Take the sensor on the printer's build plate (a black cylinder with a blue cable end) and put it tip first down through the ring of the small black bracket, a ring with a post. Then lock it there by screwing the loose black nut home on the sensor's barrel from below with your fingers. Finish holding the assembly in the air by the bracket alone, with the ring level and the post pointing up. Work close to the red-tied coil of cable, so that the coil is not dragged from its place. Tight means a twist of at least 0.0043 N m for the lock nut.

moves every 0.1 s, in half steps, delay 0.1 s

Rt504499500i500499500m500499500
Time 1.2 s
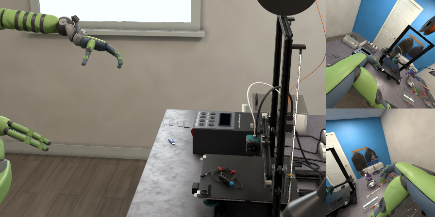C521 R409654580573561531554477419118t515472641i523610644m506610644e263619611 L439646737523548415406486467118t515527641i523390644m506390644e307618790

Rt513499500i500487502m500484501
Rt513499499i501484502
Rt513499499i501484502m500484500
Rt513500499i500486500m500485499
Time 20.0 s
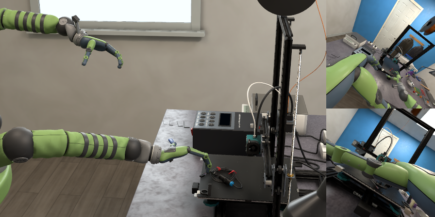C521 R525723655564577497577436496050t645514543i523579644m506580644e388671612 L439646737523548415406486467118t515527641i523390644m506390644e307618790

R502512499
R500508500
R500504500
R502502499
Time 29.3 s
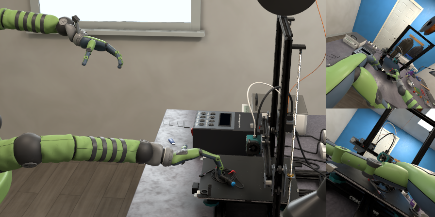C521 R534724654564576497576435497050t645514543i523579644m506579644e392677617 L439646737523548415406486467118t515527641i523390644m506390644e307618790

R476500499
R487492500
R500484500
R507474499
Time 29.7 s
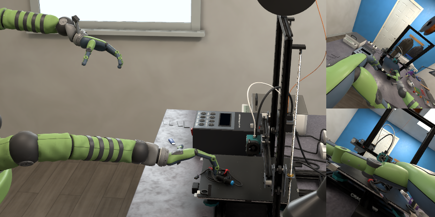C521 R531723654564576497576436497050t645514543i523579644m506579644e391675615 L439646737523548415406486467118t515527641i523390644m506390644e307618790

R506468501
R503468500
R502470499
R502480496
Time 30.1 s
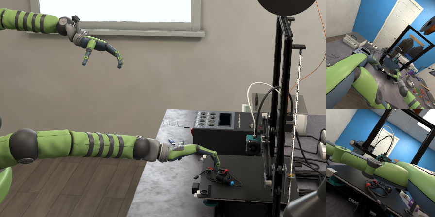C521 R532719655564577497576436497050t645514543i523579644m506579644e391673617 L439646737523548415406486467118t515527641i523390644m506390644e307618790

R500488497
hold
hold
R507506502
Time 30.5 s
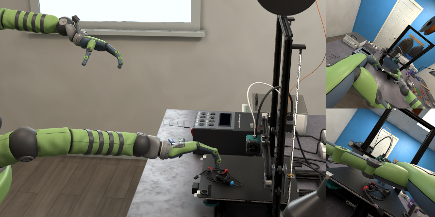C521 R532718654564576497576436497050t645514543i523579644m506579644e391673618 L439646737523548415406486467118t515527641i523390644m506390644e307618790

R515518506
R519530507
R515532506
R508530501
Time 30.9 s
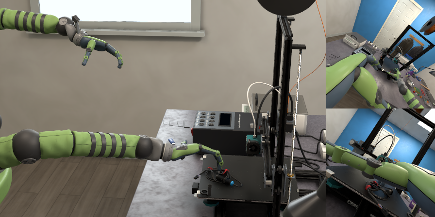C521 R535722655564577497577436497050t645514543i523579644m506579644e393677620 L439646737523548415407486467118t515527641i523390644m506390644e307618790

R502524499
R496514495
R492504494
R489498493
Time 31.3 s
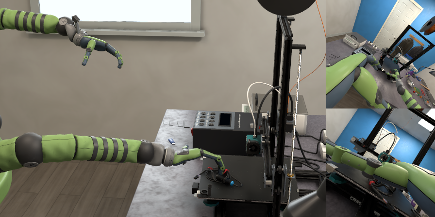C521 R535725655564576497576436497050t645514543i523580644m506579644e393679620 L439646737523548415406486467118t515527641i523390644m506390644e307618790

R489498493
R489498493
R489498493i500499500
R491498495
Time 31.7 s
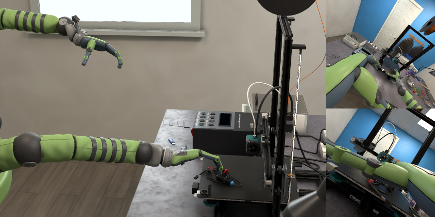C521 R534725654564576497576435497050t645514543i523579644m506579644e392678618 L439646737523548415406486467118t515527641i523390644m506390644e307618790

R495496497
R500486497
R504474499
R507464499e499498508
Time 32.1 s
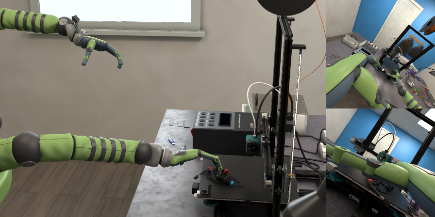C521 R534723654564576497576436497050t645514543i523579644m506579644e392677618 L439646737523548415406486467118t515527641i523390644m506390644e307618790

R509462498
R506472498i500501500
hold
hold
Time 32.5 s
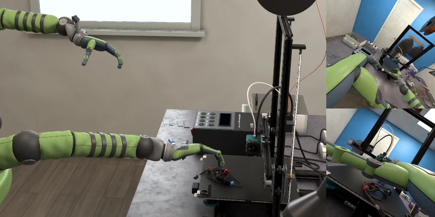C521 R535719654564577497576436497050t645514543i523579644m506579644e392676619 L439646737523548415406486467118t515527641i523390644m506390644e307618790

R499496498
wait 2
R505498491500496497500
R512498480502490496500
R525500461501480492500
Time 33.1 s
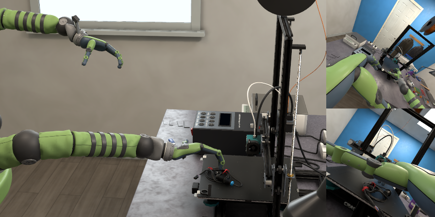C521 R536719653565576497576435498050t645514543i523580644m506579644e392677619 L439646737523548415406486467118t515527641i523390644m506390644e307618790

R536500449503472487500
R544506437501468486500
R544512437503468487500
R532526450502476490500
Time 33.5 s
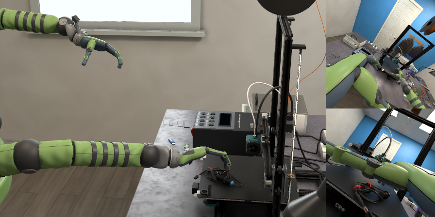C521 R543719645569571510571430510050t645514543i523580644m506579644e394687614 L439646737523548415407486467118t515527641i523390644m506390644e307618790

R516538469
R504538486
R501530494
R495516497500502500500
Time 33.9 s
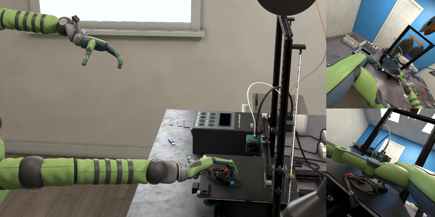C521 R546725641570570514568428513050t645514543i523580644m506579644e396697613 L439646737523548415406486467118t515527641i523390644m506390644e307618790

R491506495498506501500
R485498494500512503500
R481496493500514503500
R480494491499516506500
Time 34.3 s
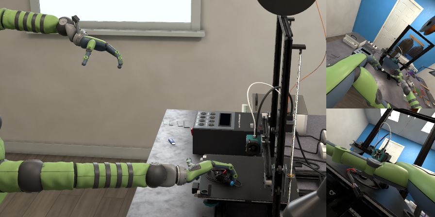C521 R545726640570570511570429511050t645514543i523580644m506579644e395695610 L439646737523548415406486467118t515527641i523390644m506390644e307618790

R480496491499516506500
R482494494499516508500
R482496497499516508500
R482494497499516508500e496468508
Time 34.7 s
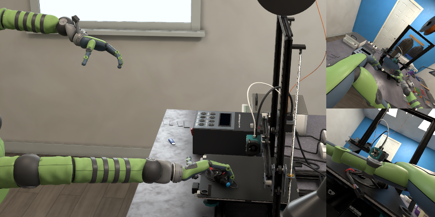C521 R541726639568573504573432504050t645514543i523580644m506579644e394689609 L439646737523548415406486467118t515527641i523390644m506390644e307618790

R482494497499516508500e496472508
R483496496501514507500e498478507
R487494497499512506500
R494486499
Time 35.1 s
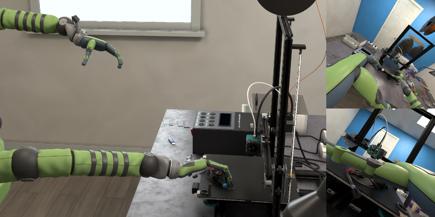C521 R539726638565576499576435498050t645514543i523580644m506579644e393684610 L439646737523548415406486467118t515527641i523390644m506390644e307618790

R501476502
R503458500
R502444499
R498442501
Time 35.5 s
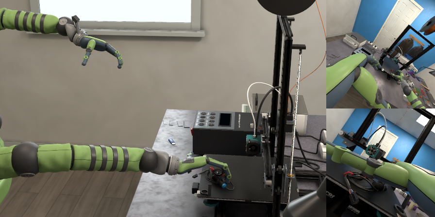C521 R539720638564576497576436497050t645514543i523580644m506579644e392681613 L439646737523548415406486467118t515527641i523390644m506390644e307618790

R497452500
R497470500
hold
hold
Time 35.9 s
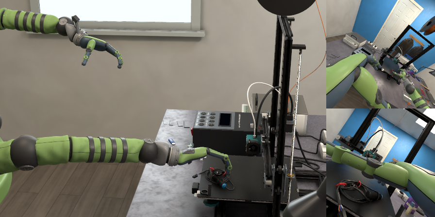C521 R539715638564576497576436497050t645514543i523580644m506579644e392678614 L439646737523548415406486467118t515527641i523390644m506390644e307618790

hold
hold
Rt500499503
hold
hold
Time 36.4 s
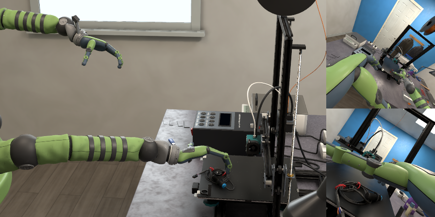C521 R539714638564576497576435497051t645513545i523580644m506579644e392678614 L439646737523548415406486467118t515527641i523390644m506390644e307618790

Rt500499503
hold
Rt500499503
Rt500499503
hold
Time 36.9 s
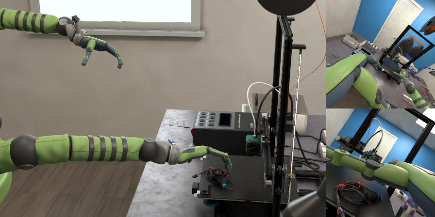C521 R539714638564576497576436497053t644512549i523580644m506579644e392678614 L439646737523548415406486467118t515527641i523390644m506390644e307618790

Rt500499503
hold
Rt499499503
Rt499499503
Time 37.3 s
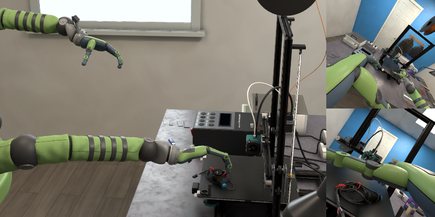C521 R539714638564576497576436497053t643511552i523580644m506579644e392678614 L439646737523548415406486467118t515527641i523390644m506390644e307618790

Rt499499503
Rt499499503
R493492498t498498509
R487482497t498498509
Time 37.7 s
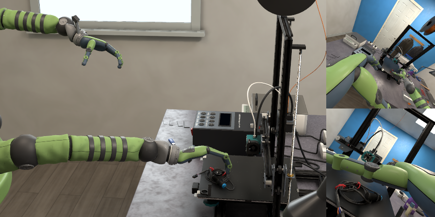C521 R539714638564576497576436497056t641509560i523580644m506579644e392678614 L439646737523548415406486467118t515527641i523390644m506390644e307618790

R475462495t498498508
R459440495t497498508
R445430491506506498500t497499508
R439434486516512494500t497499508e457440445
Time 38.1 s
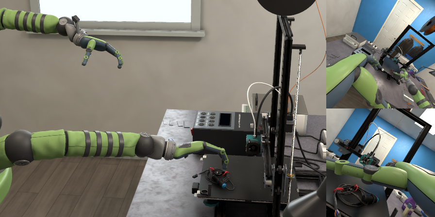C521 R533705637565576497576435494058t638507571i523580644m506579644e387670610 L439646737523548415406486467118t515527641i523390644m506390644e307618790

R441452482526520491500t496499508e462460441
R449472480532524489500t496499508
R455486483535526486500t496499508
R460494483534526485500t496499508
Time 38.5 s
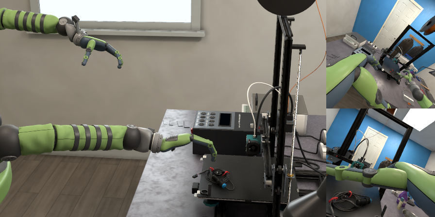C521 R525700634570571502569433473059t632505581i523580644m506579644e382664601 L439646737523548415406486467118t515527641i523390644m506390644e307618790

R460496483536526483500t496499508
R462496482536526483500t496499508
R462498482536526483500t495499508
R463498484534526485500t495499507
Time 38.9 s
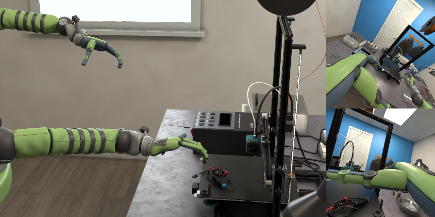C521 R520699632576565505559434452060t627504590i523580644m506579644e379664595 L439646737523548415406486467118t515527641i523390644m506390644e307618790

R466500484534526485500t495499507e498512481
R471500487535528486500t495499507e503518487
R480506488535528486500t495499507
R489508493537528485500t495499507
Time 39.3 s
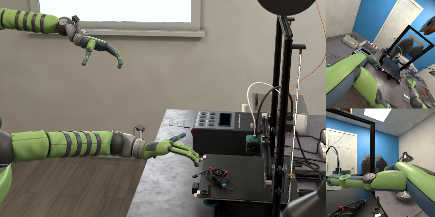C521 R516699630582557505544442432062t621503600i523580644m506579644e379666593 L439646737523548415406486467118t515527641i523390644m506390644e307618790

R499510496534526485500t494500507
R505510496536526483500t494500507
R507512499534526485500t494500507
R507512499536528483500t494500506
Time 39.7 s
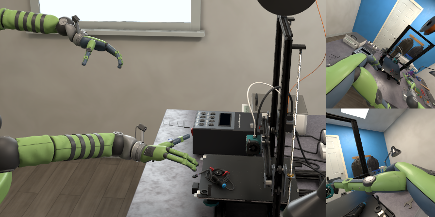C521 R516701629587549503528455415063t613502609i523580644m506579644e383671595 L439646737523548415406486467118t515527641i523390644m506390644e307618790

R508514501534528485500t494500506
R509514498536528483500t493500506
R510512500534526485500t493502506
R510512500536526483500t493502506
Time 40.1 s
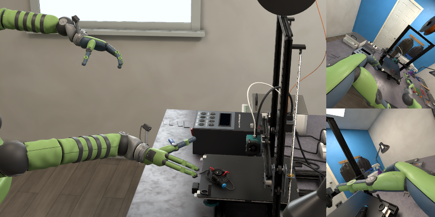C521 R518703629591541498511471405063t604502617i523580644m506579644e387677600 L439646737523548415407486467118t515527641i523390644m506390644e307618790

R510512500535528486500t493504506
R510510500537528485500t492505506
R513518500533526486500t492505505
R514532499528522487500t492505505
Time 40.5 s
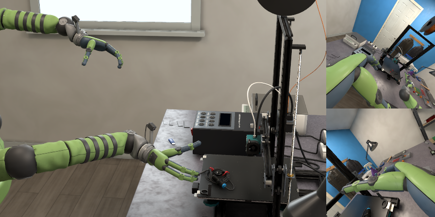C521 R520705628594534491494491401058t594507625i523580644m506579644e391683606 L439646737523548415407486467118t515527641i523390644m506390644e307618790

R516542500519516492500t492507505
R513542497t492509505
R510532497t492509505e510532512
R506518498502500499500t492510505
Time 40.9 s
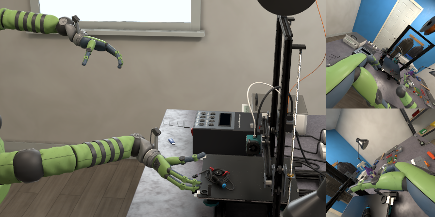C521 R523712628594532488487500401047t583518632i523580644m506579644e394689611 L439646737523548415407486467118t515527641i523390644m506390644e307618790

Rt492511505
Rt492510504
Rt492509503
Rt492508503
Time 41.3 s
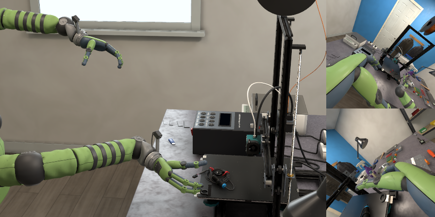C521 R524713628594531488487500401034t572530637i523580644m506579644e394690611 L439646737523548415407486467118t515527641i523390644m506390644e307618790

Rt493499501
Rt492508502
Rt492510502
Rt492513502
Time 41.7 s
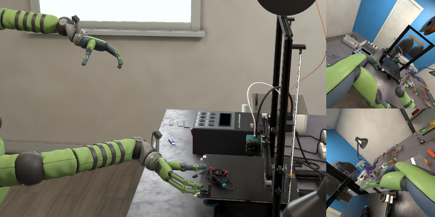C521 R524713628594531488487500401027t563538640i523580644m506579644e394690611 L439646737523548415407486467118t515527641i523390644m506390644e307618790

Rt493507501
Rt493503501
Rt493501501
Rt494500502
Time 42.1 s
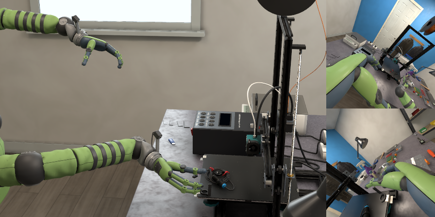C521 R524713628594531488487500401020t553544641i523580644m506579644e394690611 L439646737523548415406486467118t515527641i523390644m506390644e307618790

Rt494500502
Rt494500502
Rt493500501
Rt493500501
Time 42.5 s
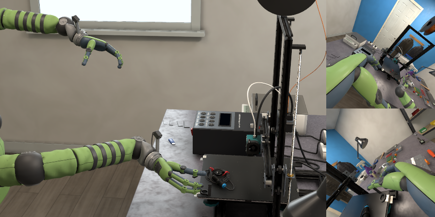C521 R524713628594531488487500401020t544544644i523580644m506579644e394690611 L439646737523548415406486467118t515527641i523390644m506390644e307618790

Rt493500501
Rt493500501
Rt493500501
R502500499t493500501
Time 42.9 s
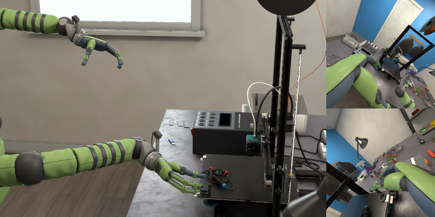C521 R524713628594531488487500401020t535544645i523580644m506579644e394690611 L439646737523548415406486467118t515527641i523390644m506390644e307618790

R509502498t493501500
R514504499t493501500
R519506498t493501500
R520508496499500498500t493501500
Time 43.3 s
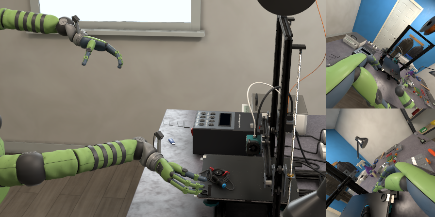C521 R526714628594531488487500401019t526545645i523580644m506579644e395692613 L439646737523548415407486467118t515527641i523390644m506390644e307618790

R522508495t493501500
R520508496t493501500
R519506498
R516504497
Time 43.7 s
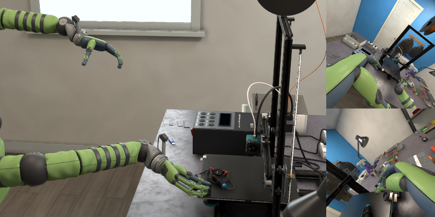C521 R530715627594531488487500401018t517547645i523580644m506579644e396694617 L439646737523548415407486467118t515527641i523390644m506390644e307618790

hold
hold
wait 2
R496498498500498497500
R496498498500496497500
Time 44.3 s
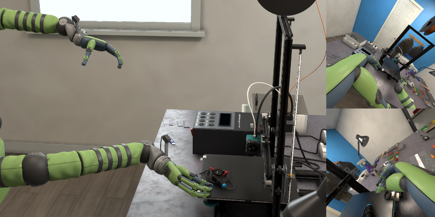C521 R531716627594531488487500401018t517547645i523580644m506579644e397695618 L439646737523548415406486467118t515527641i523390644m506390644e307618790

R496498495499492496500
R496500495499490496500
R496500495501488494500
R496500498501488494500
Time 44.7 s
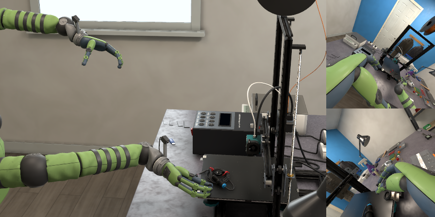C521 R531716627596528493492500400018t517547645i523580644m506579644e396694614 L439646737523548415406486467118t515527641i523390644m506390644e307618790

R495498497501488494500
R495498497500490497500
hold
hold
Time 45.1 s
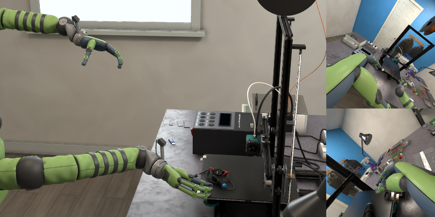C521 R530716627596526498498500400018t517547645i523580644m506579644e394693609 L439646737523548415406486467118t515527641i523390644m506390644e307618790

hold
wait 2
Rt502512498i502494501m500495502
Ri502495502
Ri501494501m500494501
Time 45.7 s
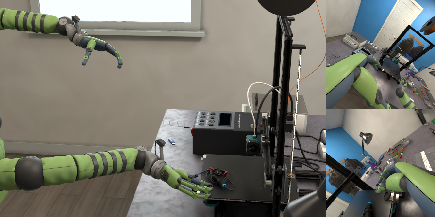C521 R530716627596526499499500400008t518553645i524577644m506577645e394693609 L439646737523548415406486467118t515527641i523390644m506390644e307618790

Ri499493500m500492499
Rt500504499i499491499m500492499
Rt500506498m501492498
Rm501491498
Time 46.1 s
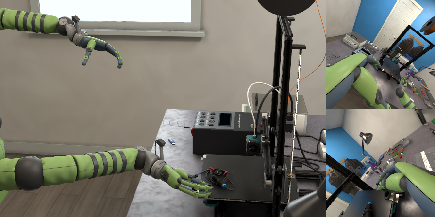C521 R530716627596526499499500400001t519555644i525571645m506570645e394693609 L439646737523548415406486467118t515527641i523390644m506390644e307618790

Rt500507498m501491497
Rt500507498m500491497
Ri499495499
hold
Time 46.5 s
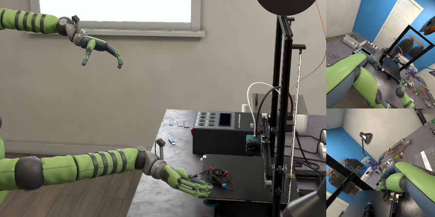C521 R530716627596526499499500400000t518553645i524570645m507566644e394693609 L439646737523548415406486467118t515527641i523390644m506390644e307618790

hold
R499486498
R498472501499498498500
R501456507496494495500
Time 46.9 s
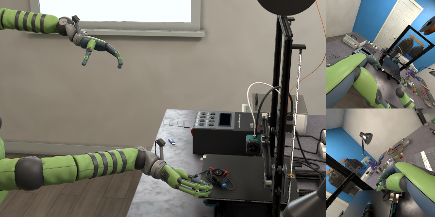C521 R530715627596526499499500400000t518553645i524570645m507566644e394693609 L439646737523548415406486467118t515527641i523390644m506390644e307618790

R504450517492486494500
R510458528487476490500
R513472538481468487500
R516484544480464485500
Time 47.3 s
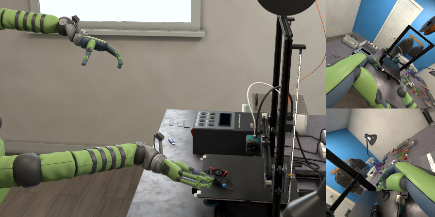C521 R532707631597522508509493401000t518553645i524570645m507566644e393689607 L439646737523548415406486467118t515527641i523390644m506390644e307618790

R517490546479462484500
R518490547480460485500
R520492546481460487500
R520492546485458489500e500518487
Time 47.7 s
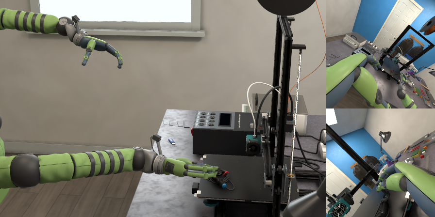C521 R536706640595516527530480407000t518553645i524570645m507566644e393690605 L439646737523548415406486467118t515527641i523390644m506390644e307618790

R520496546490456490500
R521500545495454494500
R521500545499452496500
R524500542502452499500
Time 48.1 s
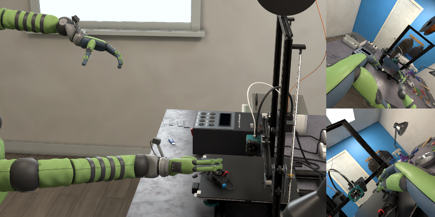C521 R539705649586514549551475418000t518553645i524570645m507566644e393693604 L439646737523548415407486467118t515527641i523390644m506390644e307618790

R523502541500454500500
R522504539500458500500
R518508534500462500500
R512520521
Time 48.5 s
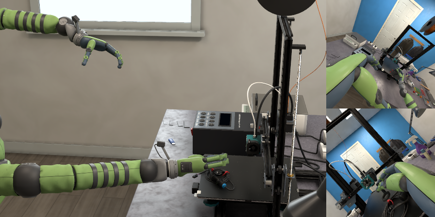C521 R542706657573514567568474432000t518553645i524570645m507566644e395701607 L439646737523548415407486467118t515527641i523390644m506390644e307618790

R506530508501486502500
R500524500
hold
hold
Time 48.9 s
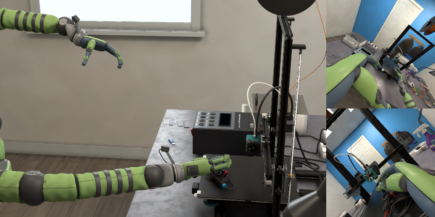C521 R543710659566514573574475438000t518553645i524570645m507566644e396707609 L439646737523548415407486467118t515527641i523390644m506390644e307618790

hold
hold
hold
R499508498
R499516498
